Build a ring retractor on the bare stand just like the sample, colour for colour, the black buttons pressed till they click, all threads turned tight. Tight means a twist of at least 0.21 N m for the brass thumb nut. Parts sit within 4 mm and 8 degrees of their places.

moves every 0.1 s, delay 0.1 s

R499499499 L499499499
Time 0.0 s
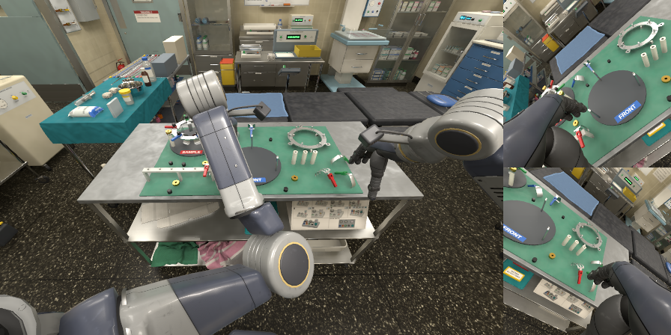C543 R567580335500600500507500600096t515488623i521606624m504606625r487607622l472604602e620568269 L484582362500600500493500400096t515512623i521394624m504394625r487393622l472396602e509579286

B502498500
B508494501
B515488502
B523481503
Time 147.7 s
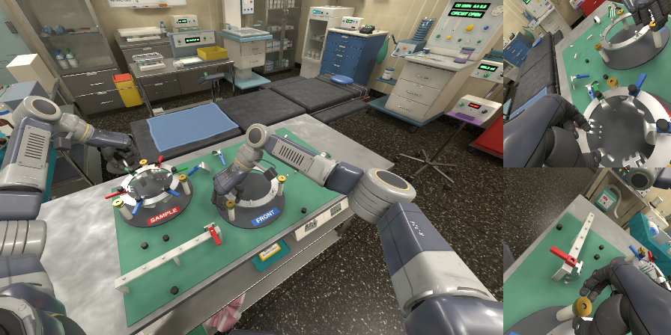C543 R482622346500600500411500455027t516525624i523568625m506566625r490540566l479539559e565574314 L397604373500600500418500443017t515476624i515430626m507457575r490460566l479461560e390581292

Rt499504500i500496500m500495500
Rt499504500i500498500m500501500
R501500499500500500500t499500500i501500500m500499500
Rt500505498i500498499m500496498r500500499l500501500
R501500499500503500500t501510498i499495499m500493498r500500497l501501498
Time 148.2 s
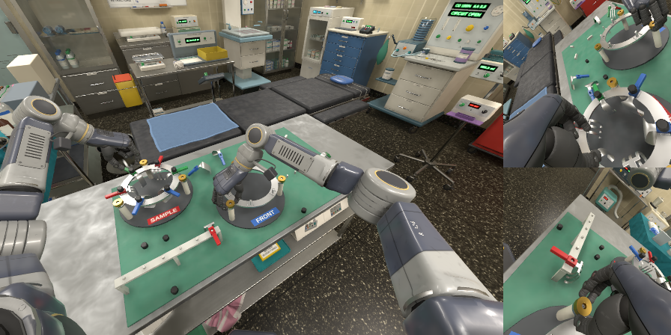C543 R482622347500600500411500455023t515528625i524566625m506565626r490540566l479539559e565574315 L397604373500600500418500443017t515476624i515430626m507457575r490460566l479461560e390581292

R501500499500516500500t501507498i499496499m500495498
R502500499500531500500t501508498i499496499r500500497l501500497e527501494
R502499498500537500500t501509498r500500497
R501499498500538500500t501510498i499495499m500495499l500500498
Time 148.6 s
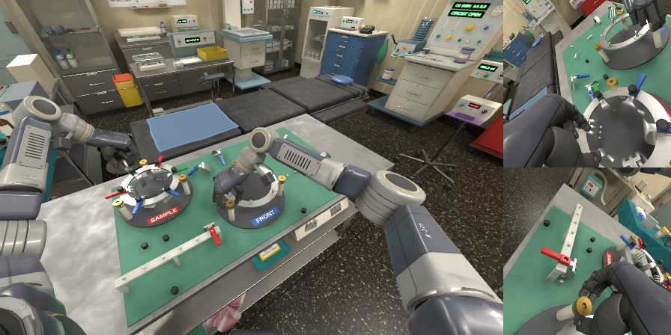C543 R482622347500600500401500485021t515529624i524566625m506564625r491540563l479539556e574574312 L397604373500600500418500443017t515476624i515430626m507457575r490460566l479461560e390581292

R500500499500539501500t502510497m500494498r499500497l500500498e519487496
R500499499501539501500t502511497i499494499l500500498
R500499498500538500500r500500497l500501498
R500500498500537500500t502513497i499494498r500501497l500501498
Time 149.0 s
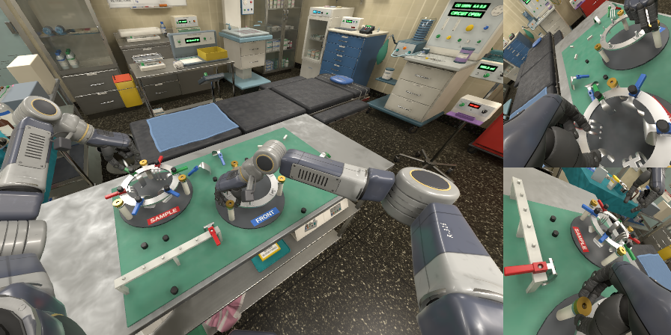C543 R482622347500600501409500541020t515529624i524565625m506563625r490540559l479540554e580567311 L397604373500600500418500443017t515476624i515430626m507457575r490460566l479461560e390581292

R500500499500538500500t503513496m500494498l500501498
R500499499500539501500
R499499499500539501500r500501499l500501499e476497508
R499499499500539500500
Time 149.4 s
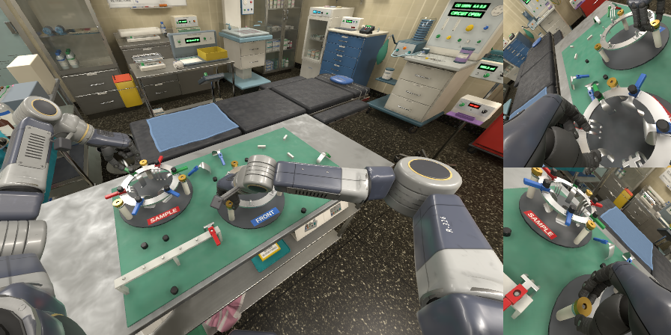C543 R482622346500600500445500583020t514529624i524564625m507563625r490541557l478541552e574564314 L397604373500600500418500443017t515476624i515430626m507457575r490460566l479461560e390581292

R499499499500539500500
R499499500500540500500r500502499e462502507
R499499500499540500500t505514496
R499499500500539500500
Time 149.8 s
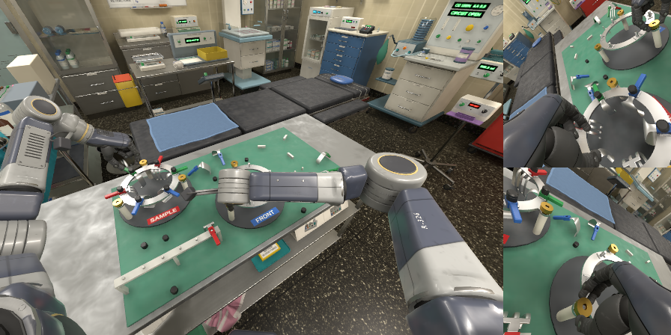C543 R482622347499600500500500600020t513528624i524564625m507563625r490543556l478542551e559565317 L397603373500600500418500443017t515476624i515430626m507457575r490460566l479461560e390580292

R499499500500539500500e459505500
R499499500499538500500t508514496
R500499499499525499500
R500499499500510499500t510515496
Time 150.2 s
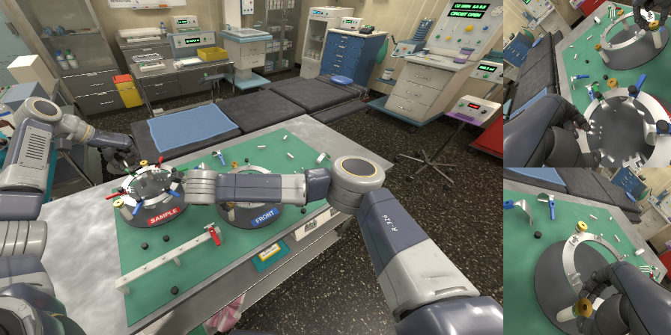C543 R482623347499600500551500586020t511529624i524563624m507563625r490543556l478542551e545569317 L397605373500600500418500443017t515476624i515430626m507457575r490460566l479461560e390581292

hold
hold
hold
R500499499499501500500
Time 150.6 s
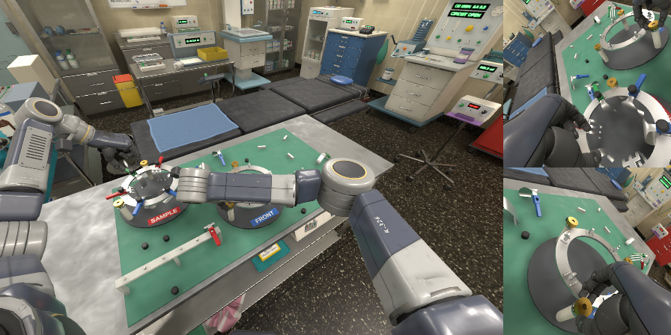C543 R482623347500600501554499584019t513529624i524564625m507563625r490543556l478542551e545569316 L397605373500600500418500443017t515476624i515430626m507457575r490460566l479461560e390581292

Rt506509498i499497499m499496498
Rt501502500i500499500m500499500
R501499499t500499500i500501500m500501500
Rt500498500i500502500m500503500
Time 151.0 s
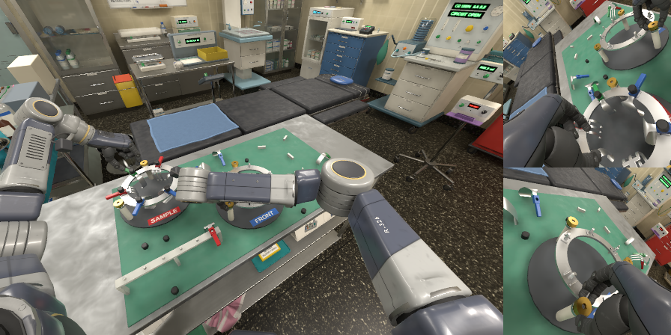C543 R482623347500600501555499584021t513528624i524565625m506563625r490543556l478542551e545569316 L397605373500600500418500443017t515476624i515430626m507457575r490460566l479461560e390581292

Rt500497500i500503500m500504500
Rt500497500i500504500m500504500
Rt501498500i500502500m500505500r500499502l500499501
Rt501498500i500501500r500498504l501498503
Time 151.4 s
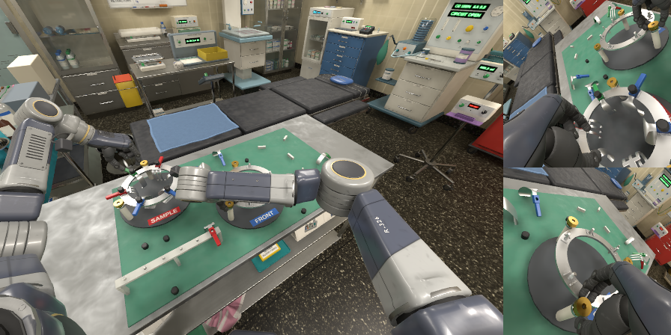C543 R482623347500600500555500584028t513525624i524568625m506568625r490543556l478542551e545569316 L397605373500600500418500443017t515476624i515430626m507457575r490460566l479461560e390581292

Rt502499500i500501500m500502500r500497505l501498506
Rr500499506l500500504
Rl500500502
Rr499501503l500500502
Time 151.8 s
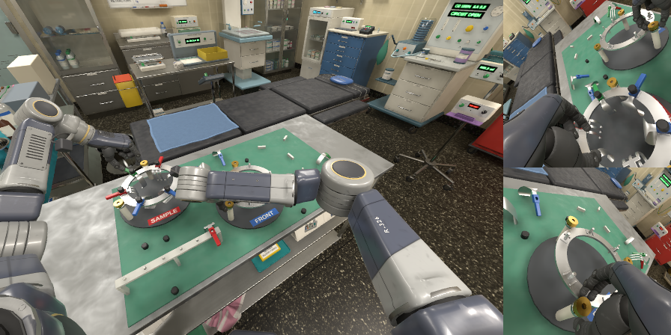C543 R482623347500600500555500583031t515524624i524569625m506570625r490541562l478540556e545569316 L397605373500600500418500443017t515476624i515430626m507457575r490460566l479461560e390581292

R501499499500494500500r500500502
R501499499500478500500i500501501r500500502l500500502e521493503
R502499499500463500500
R503499499500456500500r500499501
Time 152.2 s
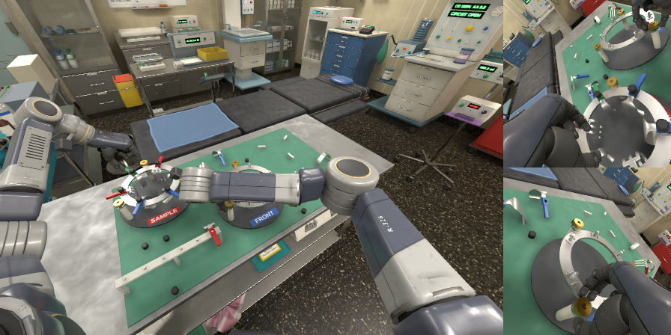C543 R482621347500600500535500594031t515524624i524570625m506570625r490541565l478540559e553565317 L397603373500600500418500443017t515476624i515430626m507457575r490460566l479461560e390580292

R502500499500454501500e546497496
R501500498500454501500l501499501
R500500498500454500500t500504500i500493499m500495500e539498492
R500500498500456500500
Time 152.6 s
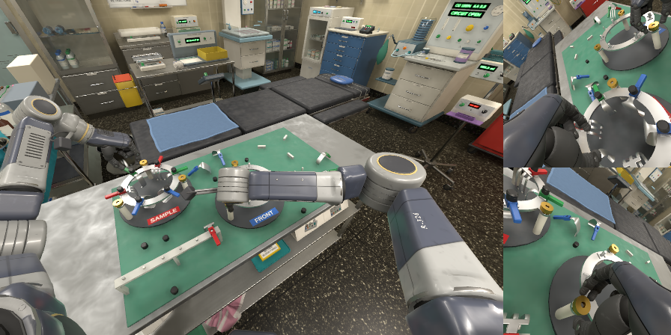C543 R482622346500600500468500595031t515524624i524570626m506570625r490540566l479539560e571565314 L397604373500600500418500443017t515476624i515430626m507457575r490460566l479461560e390581292

R501499499500462501500i500499500m500495500e526501492
R501499499500479502500t500503500m500501500
R501499498500494501500m500501500
Rt500503501
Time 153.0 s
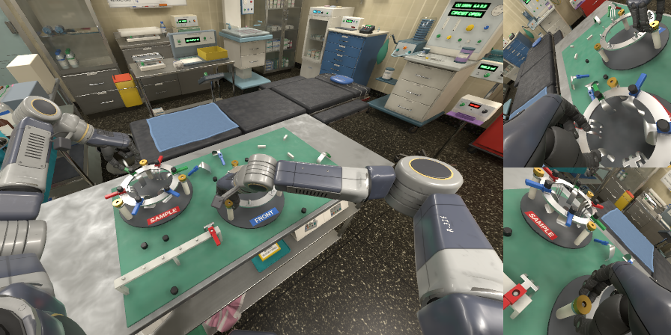C543 R482622347500600501431499572024t515529624i524568626m506567625r490540566l479539560e578565312 L397604373500600500418500443017t515476624i515430626m507457575r490460566l479461560e390581292

Rt500503501
Rt500504500
Rt501508498i499495499m500495499l500500499
Rt502520493i498488497m499489496r500500497l500500498
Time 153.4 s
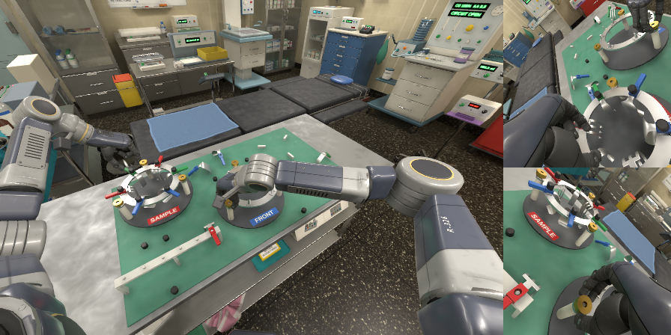C543 R482622346500600500431500572023t515530625i524569626m506568626r490540566l479539560e578565312 L397604373500600500418500443017t515476624i515430626m507457575r490460566l479461560e390581292

R500500499500503500500t504531486i498483494m499484493l501500497
R500501499500512500500t504532485i498483494m499484493r500500497
R501501499500520500500t505532485i498483494m500484493r500500497l501501497
R501501499500524500500i497484495r500500497e484499505
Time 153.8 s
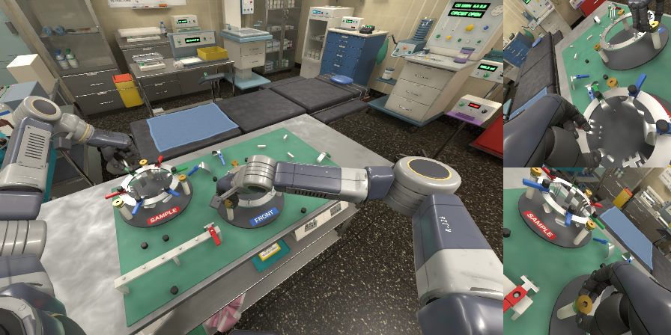C543 R482622346500600500440500580018t513532624i525566625m506566625r490540563l479539557e575565313 L397604373500600500418500443017t515476624i515430626m507457575r490460566l479461560e390581292

R501502500500525500500m500483493r500500497l500500498
R501503500500525500500t508532486r500500497l500500498
R502503500500525500500e478501505
R503503500499525499500t513533486i497487496r500501498l500501498
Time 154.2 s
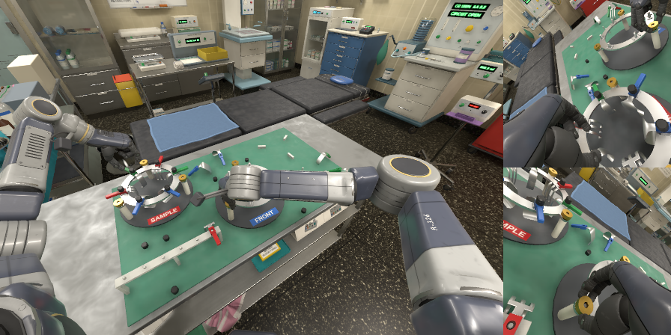C543 R481622347499600501472499596017t508533623i525563625m507566625r491540559l479539554e567565316 L397604373500600500418500443017t515476624i515430626m507457575r490460566l479461560e390581293

R503503501499525499500
R504503501499525499500t515533485r499501498
R504503500499526500500e475502502
R504503500499526500500t517533485r499501499l500501499
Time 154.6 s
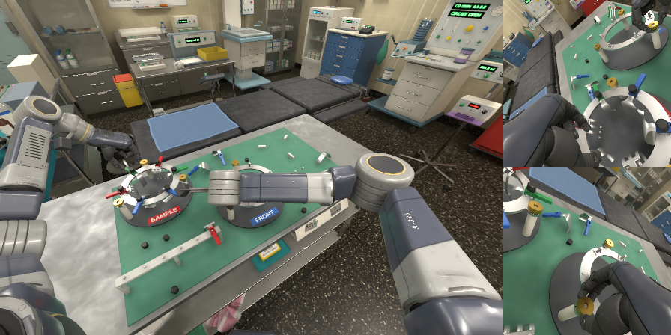C543 R481622347499600501507500600016t507533623i525562625m507566625r490541557l479540552e557566317 L397604373500600500418500443017t515476624i515430626m507457575r490460566l479461560e390581293

R504503500499526499500
R505503500499526499500t518533485m498482493r500502499l500501499
R505503500499523499500
R505503500499514499500t520533484i496489496
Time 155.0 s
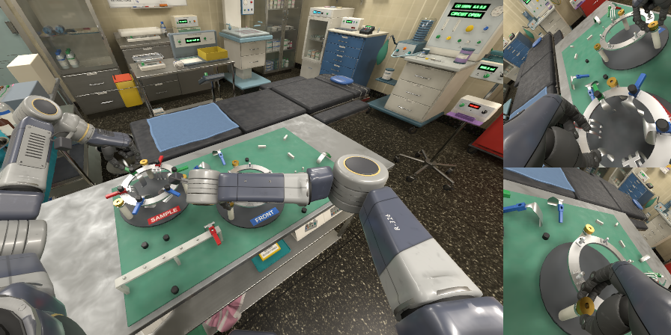C543 R481622347499600501542500591016t507533623i525561624m506566625r490542556l478542551e548568317 L397604373500600500418500443017t515476624i515430626m507457575r490460566l479461560e390580292

hold
hold
R505500499t515523492i497493498m500488496
R505499499t504505499i499498499m500497499
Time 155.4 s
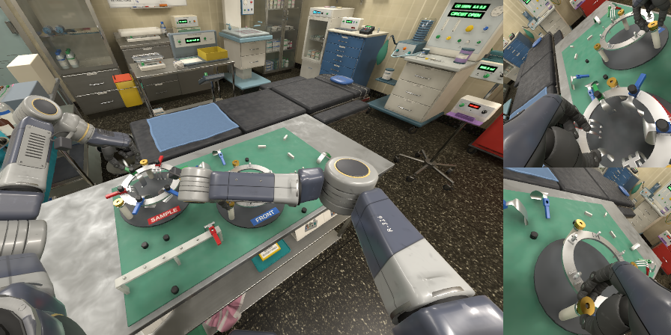C543 R481622347500600501548500588016t508533623i525561625m506567625r490543556l478542551e547568317 L397604373500600500418500443017t515476624i515430626m507457575r490460566l479461560e390581292

Rt500499500i500501500m500501500
R505499499t500498500i500502500m500502500
R504499499t501497500i500504500m500503500
Rt502494500i500505500m500505500r500500501l500500501e499497500
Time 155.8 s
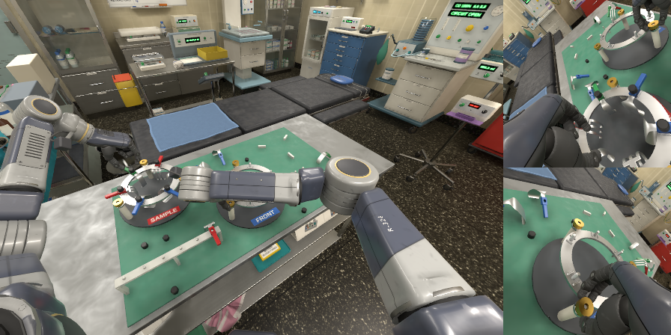C543 R482622347500600500549500587024t507529624i526565625m506570625r490543556l478542551e546568316 L397603373500600500418500443017t515476624i515430626m507457575r490460566l479461560e390581292

Rt505488500i499511500m500508500r500500503l500499504
Rt506491500i499508500m500505500r500499503l500499503
Ri498505500m500501500r500498506l501498505
Rt503499500r500499504l500500503
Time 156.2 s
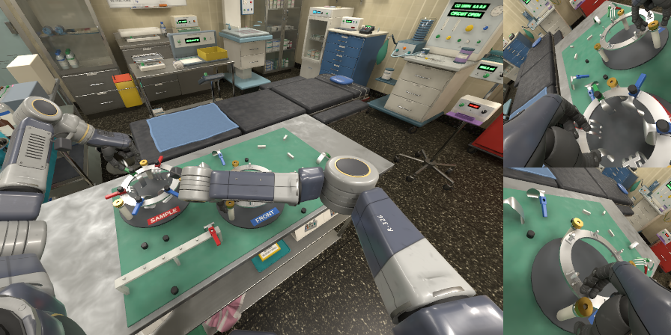C543 R482622347500600500549500587040t513519624i525574625m506575625r490541560l478540555e546567316 L397604373500600500418500443017t515476624i515430626m507457575r490460566l479461560e390581292

Rt502500501i499501501r500500504l500500503
Rm501500500r500500502
Rr500500502
Rr500500502l501500501
hold
Rt500497501i499505501m499496498
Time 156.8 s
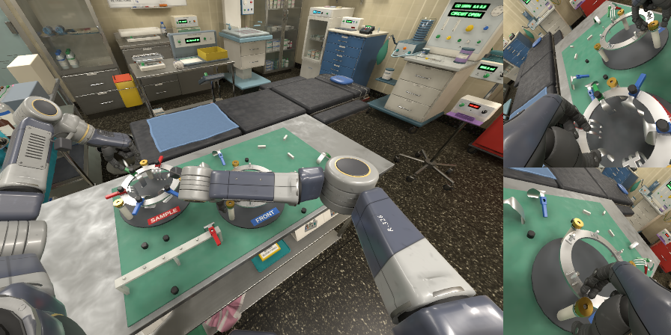C543 R482622347500600500549500587040t515519625i524574626m507574625r490541565l479540558e546567317 L397604373500600500418500443017t515476624i515430626m507457575r490460566l479461560e390581292

Rt500488502i498515502m498483488l500499501
Rt500477500i496524500m499471468r500499500
Rt500475497i493525497m501477459
Rt501482497i494516497m501481464r500499500
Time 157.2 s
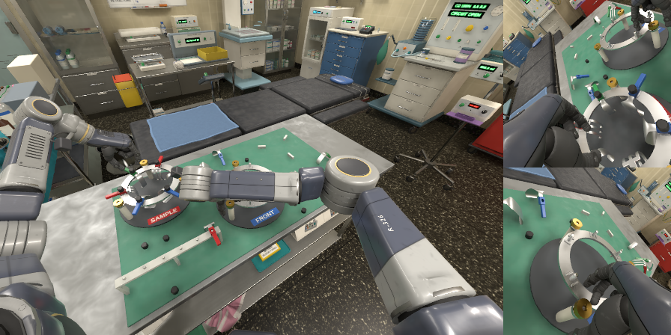C543 R482622347500600500549500587060t514497625i519598626m505547594r490540566l478539559e546567316 L397604373500600500418500443017t515476624i515430626m507457575r490460566l479461560e390581292

Rm501496484
Rm500498493
Rt500499500m500500495
hold
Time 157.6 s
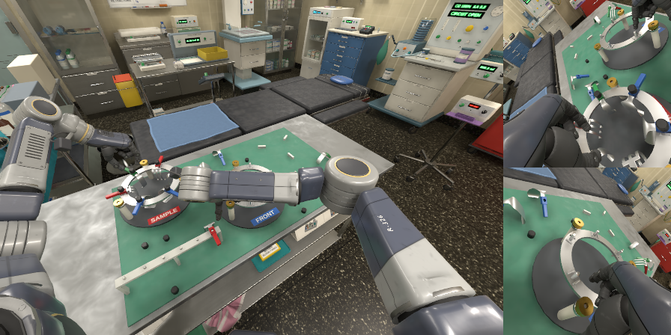C543 R482622347500600500549500587070t515488623i516604624m506543576r490540566l478539559e546567317 L397604373500600500418500443017t515476624i515430626m507457575r490460566l479461560e390581292

R501495499t500506501i500494501 L505498501
R501483498501497500500t500513501i500488501 L512496505502500502500
R500472496501490500500t500514501i500489500 L522496512504500503500
R499469493500480500500i500493499e515483502 L535503521506501504500
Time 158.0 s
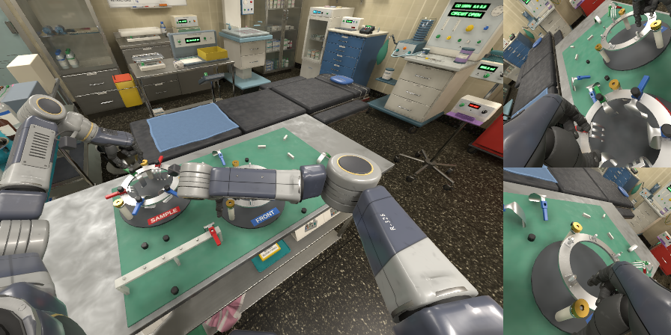C543 R482616346500600501543499590052t515500625i516591626m506543574r490540566l478539559e548564317 L402603376498600503418500443017t515476624i515430626m507457575r490460566l479461560e391581293

R497474491499472500500t500508499i500492499e522481502 L546510528508502505500
R497482491500468500500t499511500i499489500 L550514530509501506500
R496489491500467501500t500512500i500488500 L550515531509501506500
R495494490500467501500t500511500i500488500 L550515531510502506500e521506516
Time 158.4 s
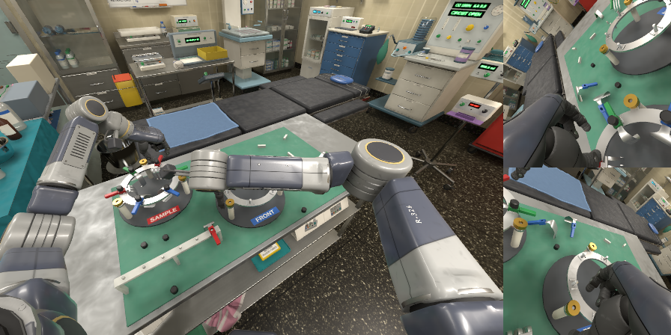C543 R479606343500600500499500600034t515512625i515579626m506543574r490540566l478539559e559558317 L422608390490598515417500445017t515476624i515430626m507457575r490460566l479461560e399586300

R495498490500467500500t500509500i500493500 L550517530510502506500e523505516
R496500490500466500500t500509500i500495500 L550517530510501506500e525504517
R496502490500466500500t500499500i500497500 L550518531509501506500
R496503490500467500500t501504499i501490498m500500498r500501499l501500499 L549517531510502506500
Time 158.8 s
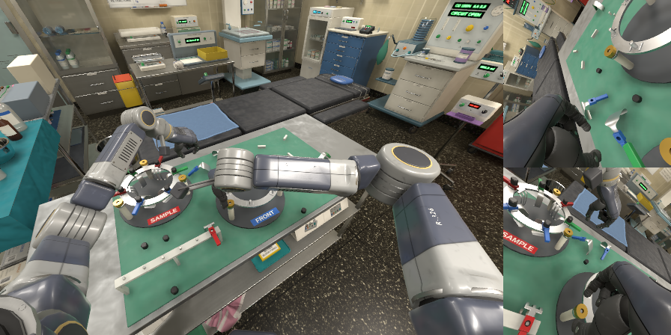C543 R477607339500600500450500587021t515521625i515571626m506543574r490540566l478539559e569561315 L443617404482594528415499447017t515476624i515430626m507457575r490460566l479461560e410588307

R496503490500467500500t500500499i499499500m500501500r500500501l501500500e519510495 L548517531510502505500
R496504490500467501500t500506499i500496499m500501500r500500499e516510495 L546518529509501505500
R496504490500467501500t500500501i499503501m500500501r500500501e510512496 L540518524508501505500
R496505490500467500500t500501501i500498500e503512498 L528516517506501503500
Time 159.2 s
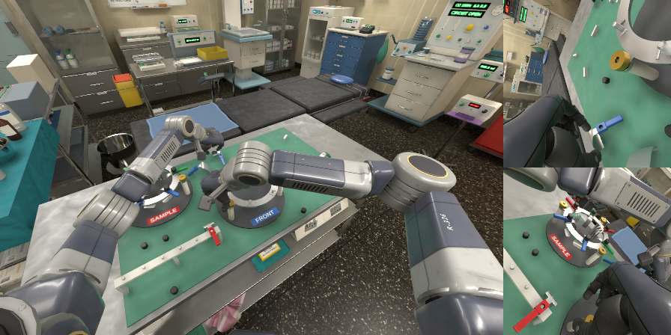C543 R474609335500600500415500552016t515524624i515568625m506544574r490540565l479539559e575565313 L462624417475588540414499449017t515476624i515430626m507457575r490460566l479461560e424588314

R496506491500466500500t500506499i500493499m500500499r500500499l500500499 L516512510504501502500
R495505491500466500500t500501500i500501500m500500501r499500500l500500501 L506505503
R494506490500466500500m500500501r500500501l500500501 L501500499501500500500
R495507489501466500500r500500501
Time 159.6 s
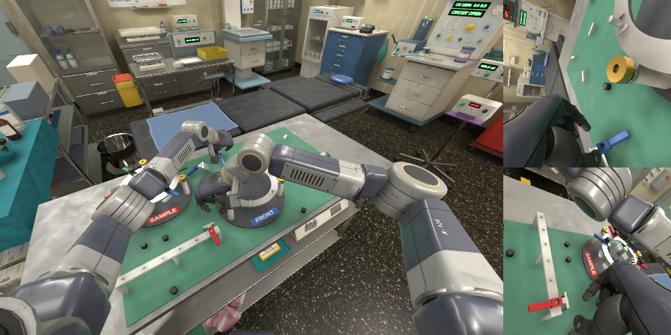C543 R472611331500600500400500505015t515526624i516568625m506543574r490540566l479539560e572571313 L467627420474586543414500449017t515476624i515430626m507457575r490460566l479461560e428588315

R496507490501467500500e481509503
R496507491500468500500e479505503 L500499499
R496508492500471500500
R497509493500478500500
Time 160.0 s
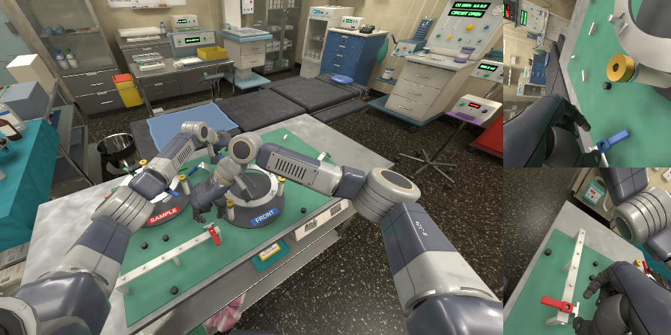C543 R470615328500600500409500459017t515525624i515569625m506543574r490540566l479539560e563575314 L466628420474586543414500449017t515476624i515430626m507457575r490460566l479461560e428588315

R499507495501486500500
R500503497501493500500
hold
hold
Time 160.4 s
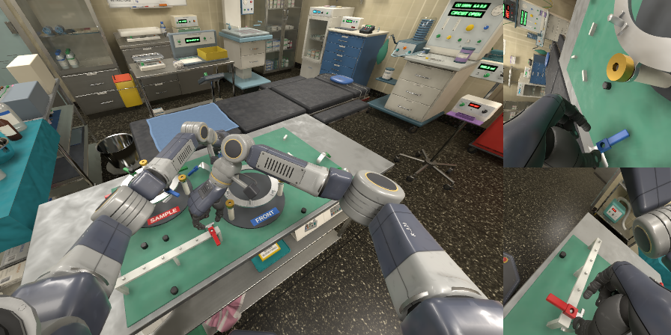C543 R469617326500600500415500447017t515525624i515569625m506543574r490540566l479539560e560576315 L466628420474586543414500449017t515476624i515430626m507457575r490460566l479461560e428588315

hold
hold
hold
L500499498
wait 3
R509493499500504500500 L498507502
R520487498500509500500 L495516507t500496500i500506500
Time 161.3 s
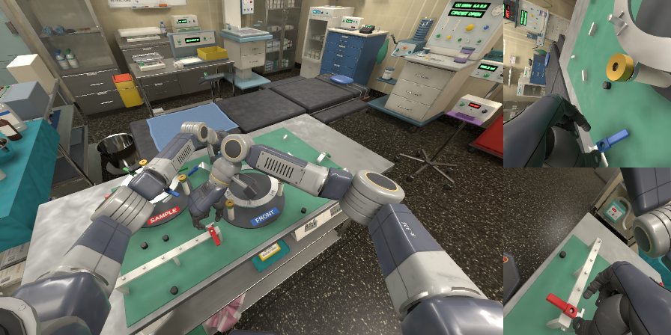C543 R470617326500600500415500447017t515525624i515569625m506543574r490540566l479539560e562576314 L466628420474586543414500449017t515476624i515430626m507457575r490460566l479461560e428588315

R535485498500515500500e542497492 L494519509501499500500t500488500i501512500
R549487498500520500500e556497485 L496516508t500495499i501506498m500500499r500500499l500500499
R557488497500524500500e563499476 L498510503t500498500i501504500m499500500r500500499l500499500
R559490496500526500500e562501468 Lt500501500i500502500l500499500
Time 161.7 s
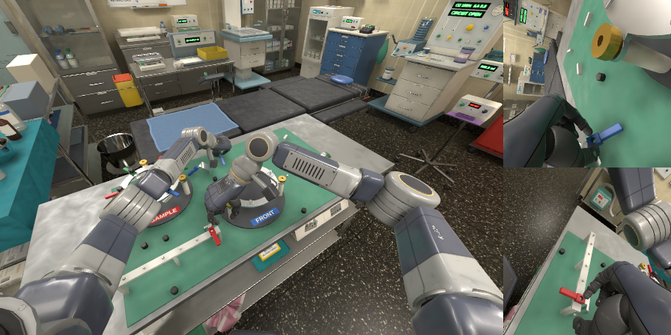C543 R487611326500600501404500470017t515525624i515569625m506543574r490540566l479539560e585574307 L464636424474586544414500449006t515469624i516439625m506457574r490460566l479461559e433588316

R560491496499526500500e558501462 L500499498500500500500t501494499i501507499m500500499l500500499
R560491497499526500500e553500457 Lt502488497i502512496m501500497r500500497l500500497
R559491497500526500500e547500453 Lt501485496i502514495
R559491498500526499500e542498450 Lm500500497r500500497l501499497
